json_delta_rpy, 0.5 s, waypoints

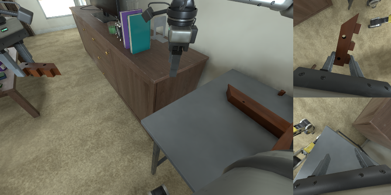R 400 -250 1012, 0 0 -100, 87 -50 0, 72. L 559 169 1018, 0 0 -100, -89 45 0, 39. Base. Head -24 46. Camera 114 -33 1227, 64 -28 -72, -41 -91 0

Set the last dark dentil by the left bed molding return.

{"right": {"position": {"x": -12.3, "y": -51.4, "z": -14.1}, "rotation": {"roll": -1.9, "pitch": 1.4, "yaw": -3.5}, "grip": 0.32}, "left": {"position": {"x": 0.1, "y": 0.2, "z": 0.0}, "rotation": {"roll": 0.0, "pitch": 0.1, "yaw": 0.0}, "grip": 0.26}, "head": {"pan": 0.1, "tilt": 0.0}}
